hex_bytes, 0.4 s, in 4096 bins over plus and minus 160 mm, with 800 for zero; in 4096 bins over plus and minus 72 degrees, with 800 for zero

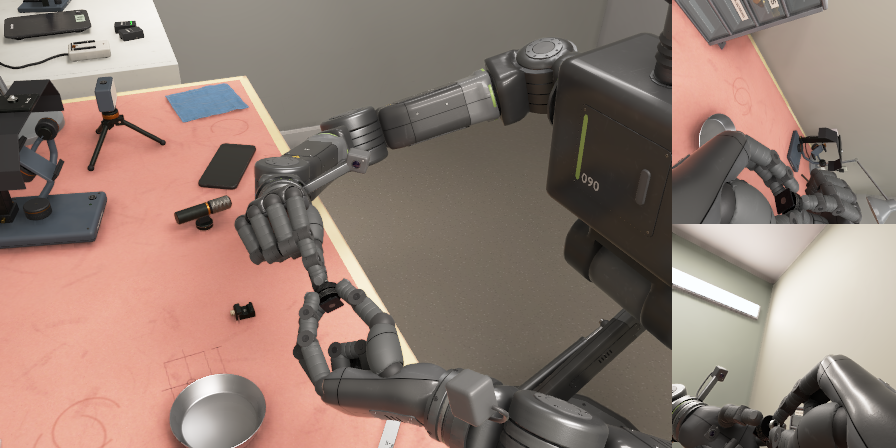R -17 393 461, 33 30 -89, -28 -87 -40, 0, tips 13 38 124, 17 54 125, 6 45 63, -10 41 57, -22 41 51. L -6 401 434, -33 -23 92, 84 -51 18, 14, tips 14 -30 124, 23 -59 125, 7 -61 125, -10 -43 56, -22 -42 51. Camera 616, 0 58 81, 100 0 0

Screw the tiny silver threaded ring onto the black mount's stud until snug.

80680280180D80EB8BFFF8008008008008008008008008007F48157F78008008007FF805803800800800FF6800800800800800800800800800800800800800800800
